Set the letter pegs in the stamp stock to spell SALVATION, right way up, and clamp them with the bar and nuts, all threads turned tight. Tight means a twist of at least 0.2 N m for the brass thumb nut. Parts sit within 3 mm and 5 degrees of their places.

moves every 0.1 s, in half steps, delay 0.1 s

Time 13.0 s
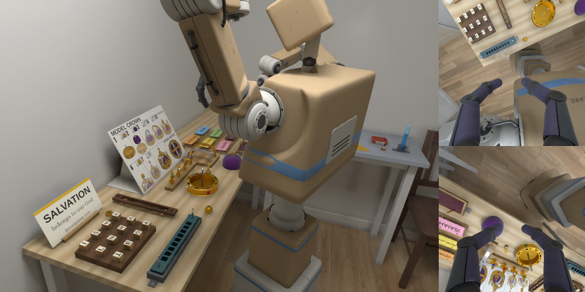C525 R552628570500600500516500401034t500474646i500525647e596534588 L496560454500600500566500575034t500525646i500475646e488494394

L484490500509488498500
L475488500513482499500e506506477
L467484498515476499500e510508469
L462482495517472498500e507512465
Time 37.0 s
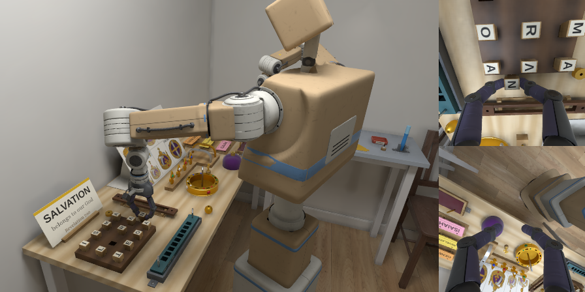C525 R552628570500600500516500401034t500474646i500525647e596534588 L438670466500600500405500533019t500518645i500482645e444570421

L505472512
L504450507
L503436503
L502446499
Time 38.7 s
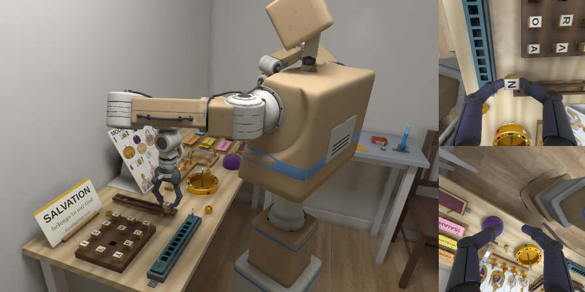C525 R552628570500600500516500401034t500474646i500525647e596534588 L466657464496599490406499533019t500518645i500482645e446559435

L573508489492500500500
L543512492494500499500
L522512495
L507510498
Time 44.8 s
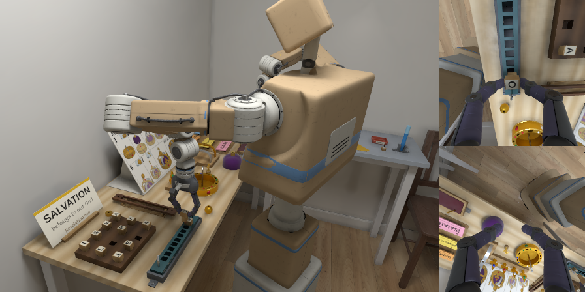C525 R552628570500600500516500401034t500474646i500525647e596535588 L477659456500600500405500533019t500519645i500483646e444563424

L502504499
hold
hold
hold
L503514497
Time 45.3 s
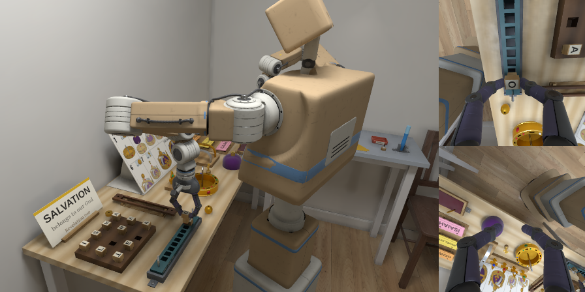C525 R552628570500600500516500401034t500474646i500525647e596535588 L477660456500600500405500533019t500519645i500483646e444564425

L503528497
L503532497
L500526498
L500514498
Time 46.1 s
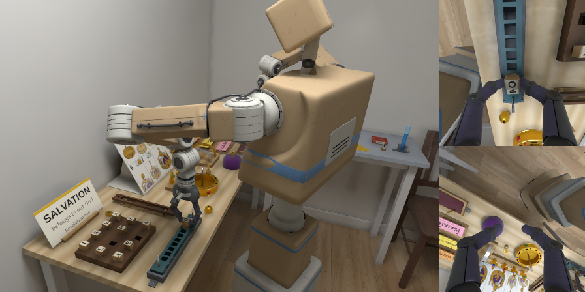C525 R552628570500600500516500401034t500474646i500525647e596535588 L477667456500600500405500532019t500519645i500483646e444570425

L502518499t500481492i500528486
L502518500t500493498i500510497
L500512500t500501500i500499500
L500502498t500503500i500497500
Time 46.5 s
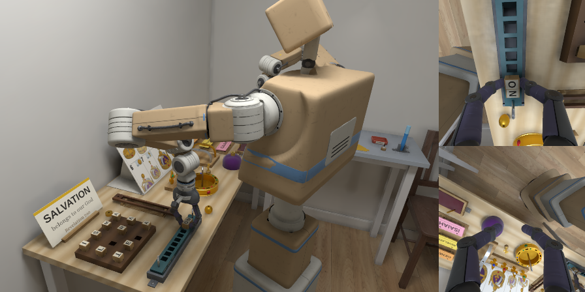C525 R552628570500600500516500401034t500474646i500525647e596535588 L477671456500600500405500533021t500519646i500482646e445572425

L502490499t500505500i500496500
L502470499
L499454498t500502500i500496500
L482460491
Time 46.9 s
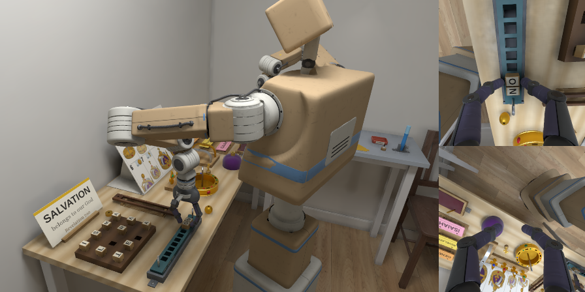C525 R552628570500600500516500401034t500474646i500525647e596535588 L477667456500600500405500532030t500524646i500478647e444571425

L459476482t500501500
L427490470e494474431
L400496461
L387498456
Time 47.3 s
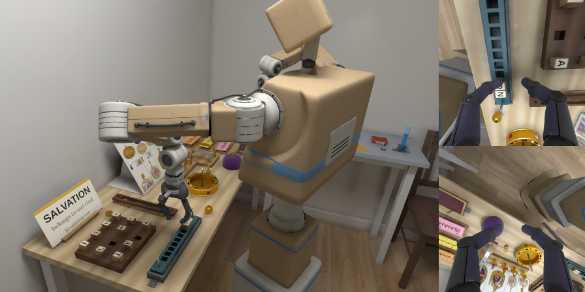C525 R552628570500600500516500401034t500474646i500525647e596535588 L465663452500600500405500532033t500525646i500476647e443565415

L386498453
L385496455
L383496455
L381496454
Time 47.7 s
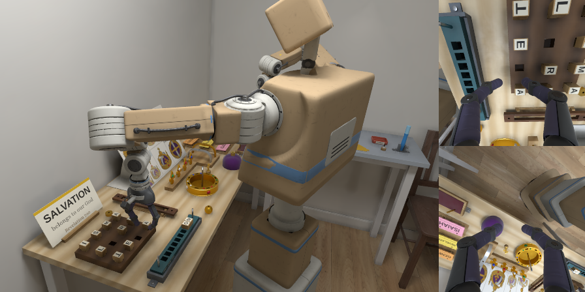C525 R552628570500600500516500401034t500474646i500525647e596535588 L441663443501600500405501532033t500525646i500476647e444562400

L383498455e499496506
L383498455e494498523
L387496456
L400498461
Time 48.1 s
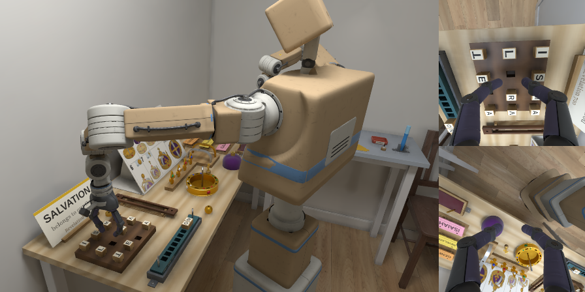C525 R552628570500600500516500401034t500474646i500525647e596535588 L415663434501600500405501532033t500525646i500476647e444561399

L427502472
L459504484
L485504492
L499502498
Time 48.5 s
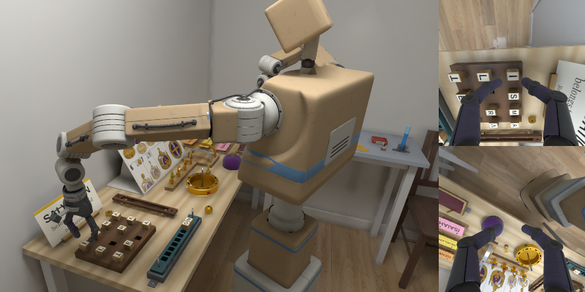C525 R552628570500600500516500401034t500474646i500525647e596535588 L401664429501600500405501533033t500525646i500476647e443564408

hold
hold
hold
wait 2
L506496501
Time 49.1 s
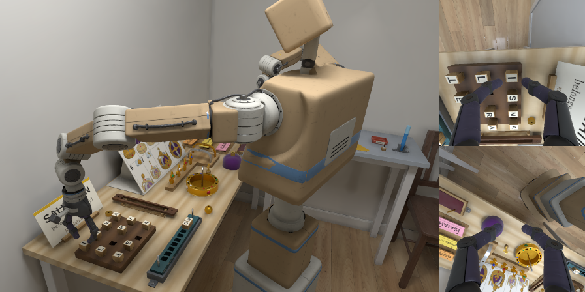C525 R552628570500600500516500401034t500474646i500525647e596535588 L401665429500600500405500533033t500525646i500476647e443565408

hold
hold
hold
L504508499
L505520497t500496500i500505500
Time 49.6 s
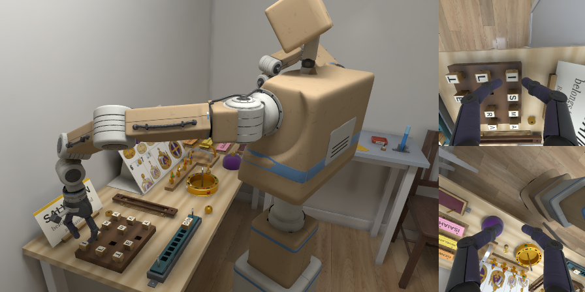C525 R552628570500600500516500401034t500474646i500525647e596535588 L401665429500600500405500532033t500525646i500476647e443565408

L502528499
L502526499t500496500i500505500
L504514499t500496500i500505500
Lt500496500
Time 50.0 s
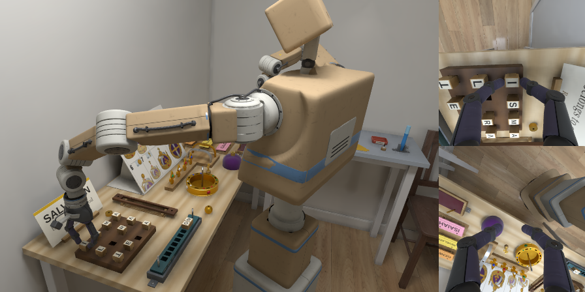C525 R552628570500600500516500401034t500474646i500525647e596535588 L401671429501600500405501532025t500522646i500480647e444569410

L504492499t500496498i500508497
L504482501t500485494i500524489
L504456501t500475488i500537479
L506434501t500473486i500539477
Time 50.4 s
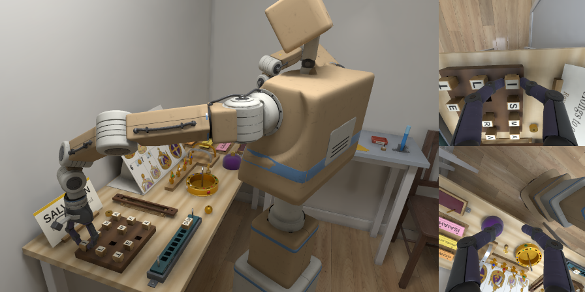C525 R552628570500600500516500401034t500474646i500525647e596535588 L401670429500600500405500533021t500520645i500482646e444568410

L520434503t500472486i500539477
L541446510
L573468522
L600488531
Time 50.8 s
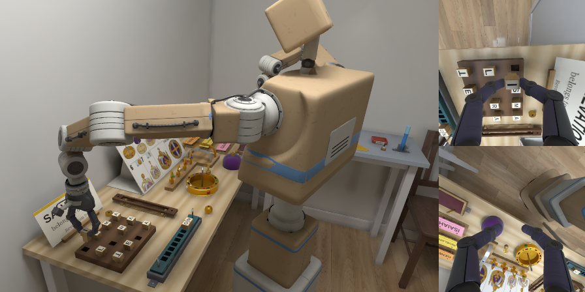C525 R552628570500600500516500401034t500474646i500525647e596535588 L405658430500600500405500532019t500519645i500483646e444560402

L618496537
L622496538
L624498539
L627498537
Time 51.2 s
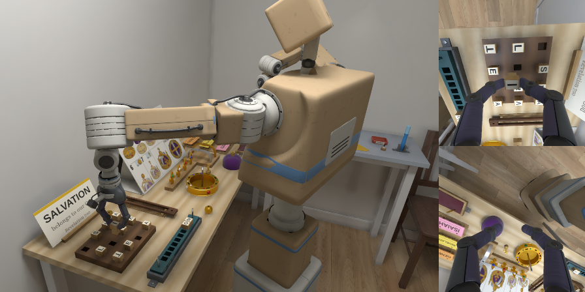C525 R552628570500600500516500401034t500474646i500525647e596535588 L430656437499600500405499532019t500519645i500483646e446559394

L628498540
L628500540
L624500539
L621500536e486510583
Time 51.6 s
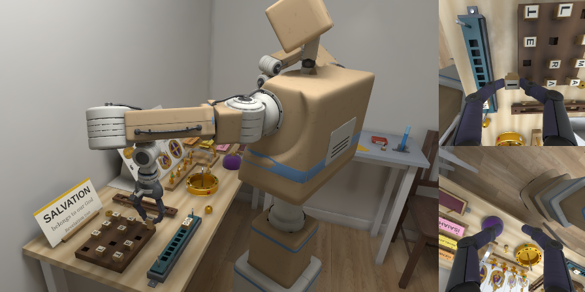C525 R552628570500600500516500401034t500474646i500525647e596535588 L453657444499600500405499532019t500519645i500483646e445561399

L598504528e492508584
L571508522500500498500e498516567
L542512512e499516539
L518512502
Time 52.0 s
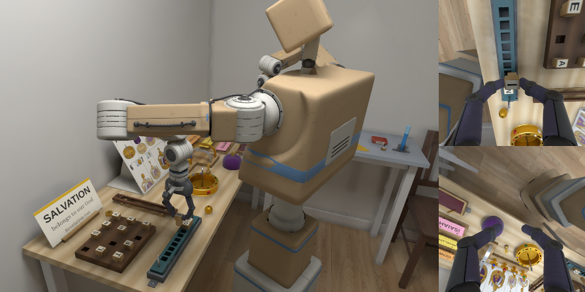C525 R552628570500600500516500401034t500474646i500525647e596535588 L474658451499600500405499533019t500519645i500483646e443564416

L502506499
L500502498
hold
hold
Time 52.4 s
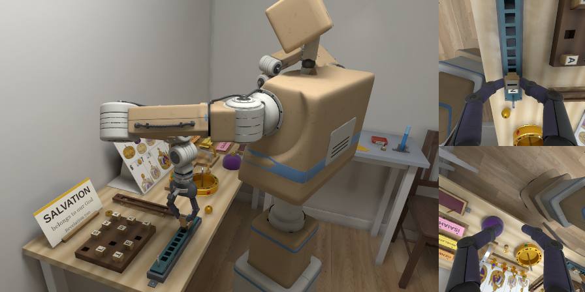C525 R552628570500600500516500401034t500474646i500525647e596535588 L476660451500600500405500533019t500519645i500483646e443565418

hold
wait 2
L501498496
hold
L500498498
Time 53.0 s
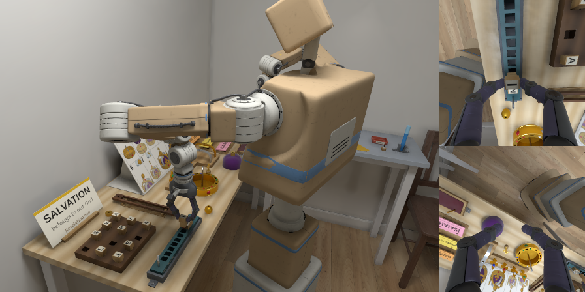C525 R552628570500600500516500401034t500474646i500525647e596535588 L475660451500600500405500533019t500519645i500483646e443565417

hold
hold
L502512499
L502526499
L502532499
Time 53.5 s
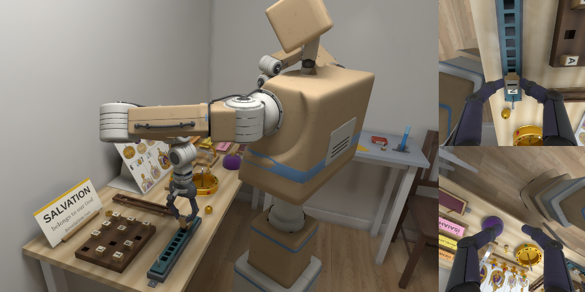C525 R552628570500600500516500401034t500474646i500525647e596535588 L475661451500600500405500533019t500519645i500483646e443566417

L500526498
L500514498
hold
hold
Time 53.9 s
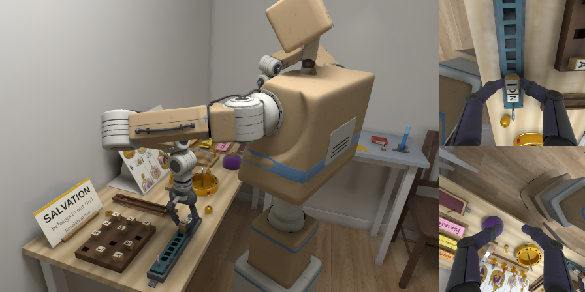C525 R552628570500600500516500401034t500474646i500525647e596535588 L475667451500600500405500533019t500519645i500483646e444570417

hold
hold
L502508499
L502518499t500479491i500531485
L502518499t500493497i500511496
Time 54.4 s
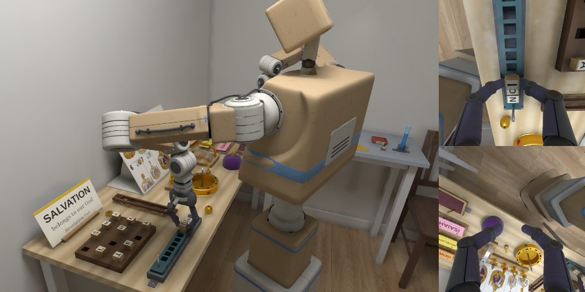C525 R552628570500600500516500401034t500474646i500525647e596535588 L475668451500600500405500533019t500519645i500483646e444571417

L502512500t500501500i500499500
L502502500t500503500i500497500
L502490499t500504500i500497500
L500466498
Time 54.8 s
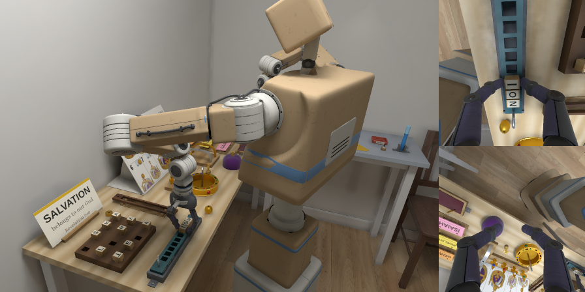C525 R552628570500600500516500401034t500474646i500525647e596535588 L475671451500600500405500533025t500522645i500480646e444573417

L497446495500496500500t500501500i500497500
L482444483500478500500t500501500i500497500
L461454468500456500500t500501501i500497500
L432474448500424500500
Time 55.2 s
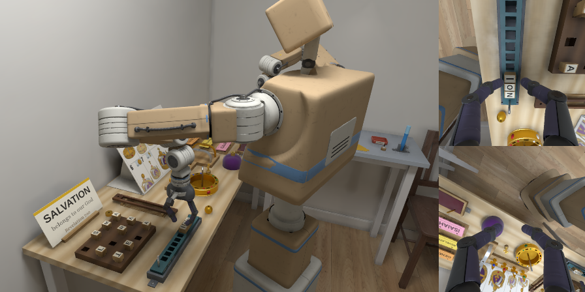C525 R552628570500600500516500401034t500474646i500525647e596535588 L473661449500600500403500522030t500524645i500477646e443567414

L411490433500400500500t500501501e520480394
L403498425500388500500e528486396
L400498422500384500500e532492411
L400498422498386500500e530496429
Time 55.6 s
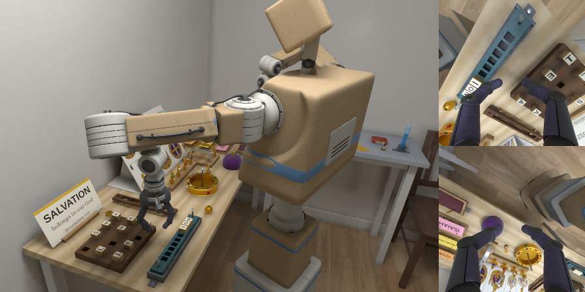C525 R552628570500600500516500401034t500474646i500525647e596535588 L453659435501600501413501451033t500525646i500476646e447563392

L403498427498388501500e522496454
L418498439500388502500
L436496451500388502500
L464496471498388501500
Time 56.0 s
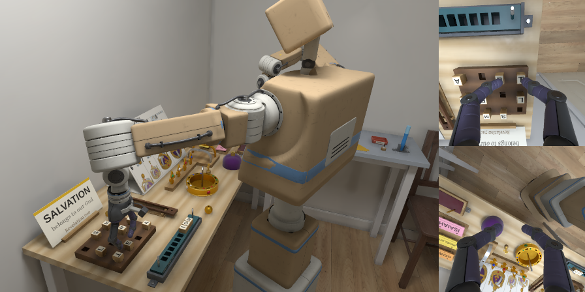C525 R552628570500600500516500401034t500474646i500525647e596535588 L434659421501600501478501402033t500525646i500476646e452562379

L487496486498388501500
L499498496500386502500
L502498499500386502500
L504504501500390502500e494500509
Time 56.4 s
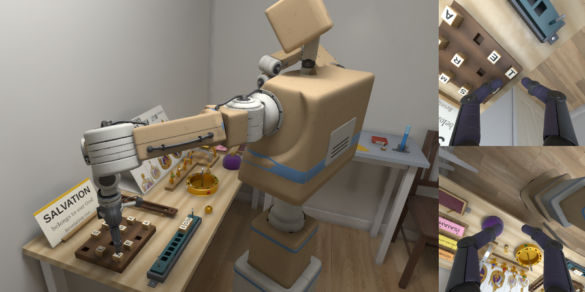C525 R552628570500600500516500401034t500474646i500525647e596535588 L430659418500600500556500417033t500525646i500476646e453563377

L504510501500400500500
L502516500500430500500
L502520500500466500500
L502516500500486500500
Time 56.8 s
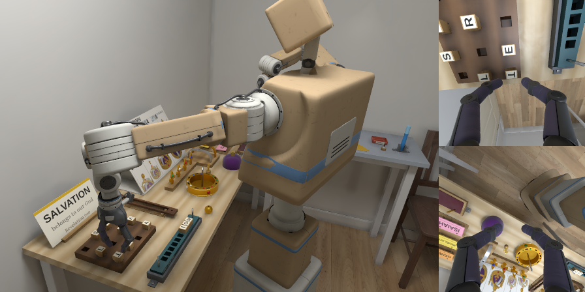C525 R552628570500600500516500401034t500474646i500525647e596535588 L430662418500600500593500464033t500525646i500476646e453563378

L504508501
L504502501
hold
hold
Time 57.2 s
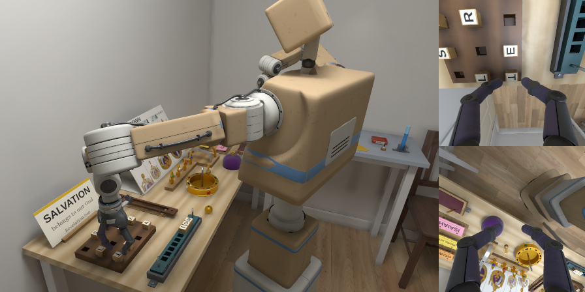C525 R552628570500600500516500401034t500474646i500525647e596535588 L430665418500600500595500468033t500525646i500476646e452565380

hold
hold
hold
L504496501
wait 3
L504508501
L504522501t500495500i500504501
L504528499
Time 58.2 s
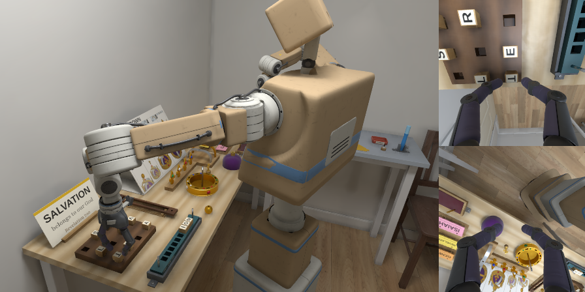C525 R552628570500600500516500401034t500474646i500525647e596535588 L430666419501600500595499467033t500525646i500476646e452565380

L502526500t500495500i500505500
L502516500
Lt500491497i500514495
L504492501t500480491i500528487
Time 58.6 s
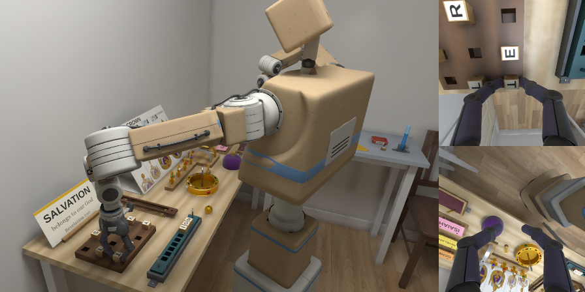C525 R552628570500600500516500401034t500474646i500525647e596535588 L430671418501600500595499467024t500520646i500480647e451567382

L502482500t500471485i500540477
L502456500t500473486i500538478
L506434499500504500500t500473486i500539477
L518434509500524500500
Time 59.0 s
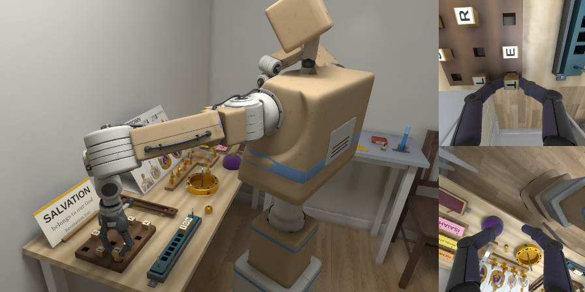C525 R552628570500600500516500401034t500474646i500525647e596535588 L430666419500600500594500467019t500517645i500482646e452566380

L534446521500548500500i500540477
L562470540500578500500
L589486557500602500500e482496531
L603496567498614500500e473502553
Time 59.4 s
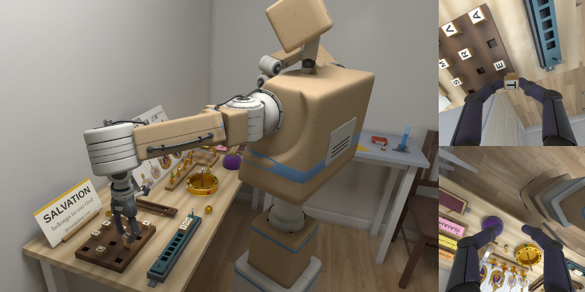C525 R552628569500600500516500401034t500474646i500525647e596535588 L440657424500600500572500430019t500517645i500482646e453563378

L605498569500612500500e468504572
L608498570500612498500
L607498566500614498500
L588496555500612498500
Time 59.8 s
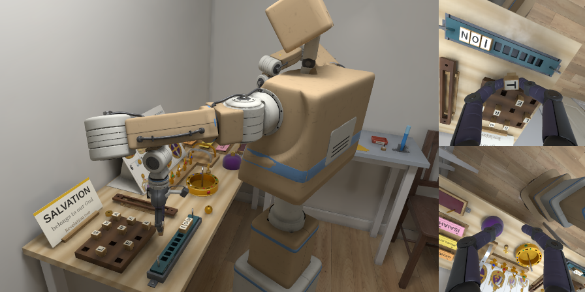C525 R552628570500600500516500401034t500474646i500525647e596535588 L462657439499600500496500400019t500517645i500482646e447563392

L564498541500612498500e485498587
L538498522500612500500e491486562
L515496506500612500500e498488526
L504496499500614498500e501496502
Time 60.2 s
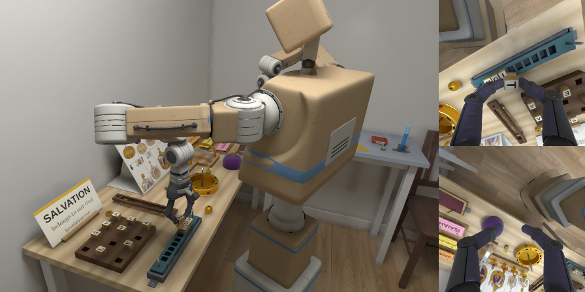C525 R552628570500600500516500401034t500474646i500525647e596535588 L474657446499600500423500436019t500517645i500482646e443564410

L500500498500612498500
L500504498500608500500
L502506499500598500500
L502510499500568500500
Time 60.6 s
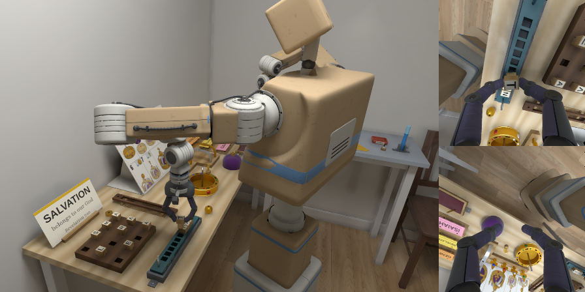C525 R552628570500600500516500401034t500474646i500525647e597535588 L474657446500600500401500510019t500517645i500482646e443564410

L502512499500532500500
L500508498500512502500
L502502500
hold
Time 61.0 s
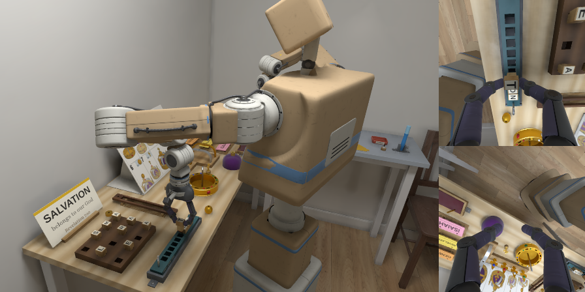C525 R552628570500600500516500401034t500474646i500525647e597535588 L474660446500600500406500533019t500517645i500482646e443566410

L502498499
hold
hold
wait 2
L500514498
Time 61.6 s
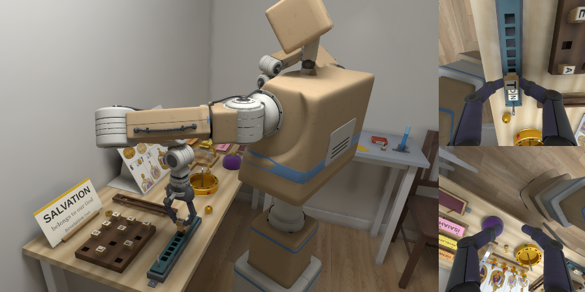C525 R552628570500600500516500401034t500474646i500525647e596535588 L474660446500600500406500533019t500517645i500482646e443566411

L500528498500498500500e500514500
L500532498e500516500
L502526499502498500500e502514500
L502514499e504512501
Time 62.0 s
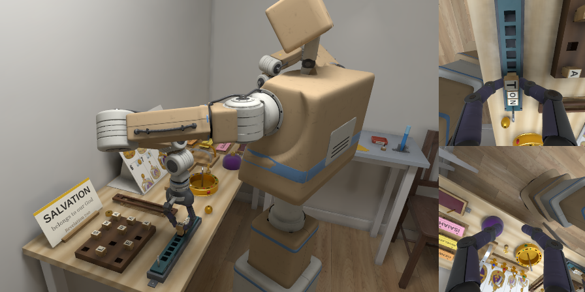C525 R552628570500600500516500401034t500474646i500525647e596535588 L473666446500600500405500532019t500517645i500482646e444569411

hold
hold
hold
L502508500
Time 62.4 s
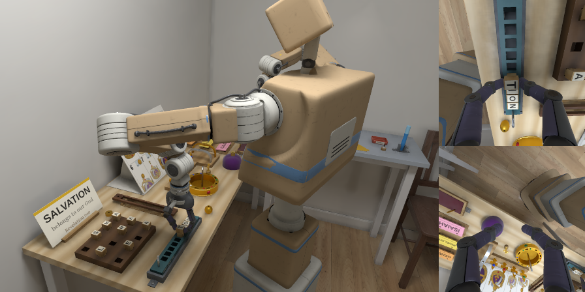C525 R552628570500600500516500401034t500474646i500525647e596535588 L473667446500600500405500532019t500517645i500482646e444570410

L500518500t500479491i500531485
L500520498t500493497i500511496
L500512498t500501500i500499500
L502502499t500503500i500497500
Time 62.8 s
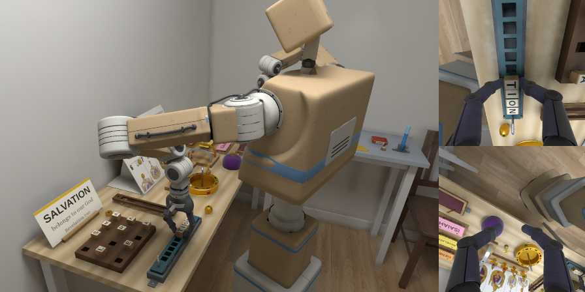C525 R552628570500600500516500401034t500474646i500525647e596535588 L473671446500600500405500532021t500518645i500481646e444572410

L502490500t500504500i500496500
L502470500
L498454500t500502500
L483458504500502500500t500502500i500498500
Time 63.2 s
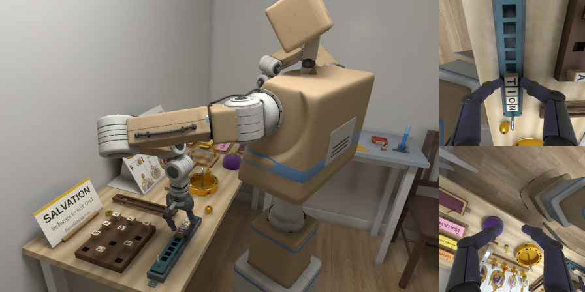C525 R552628570500600500516500401034t500474646i500525647e596535588 L473667446500600500405500532029t500522645i500477646e444571410

L460476513t500502500
L426490523
L400496529t500502501
L393498531e498482510
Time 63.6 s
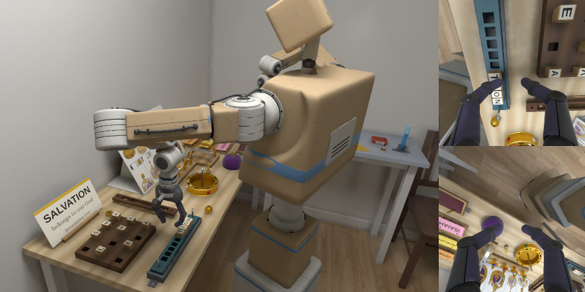C525 R552628570500600500516500401034t500474646i500525647e596535588 L462663450500600500405500532032t500524645i500475646e444566408

L405500528
L434502519
L465504510500502502500
L489504503
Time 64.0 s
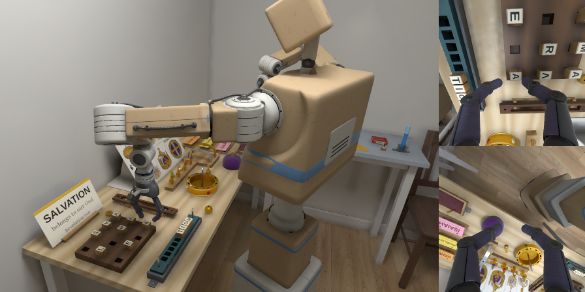C525 R552628570500600500516500401034t500474646i500525647e596535588 L444664455501600500405501533034t500526646i500475646e443564410

L498502500
L502500499
hold
hold
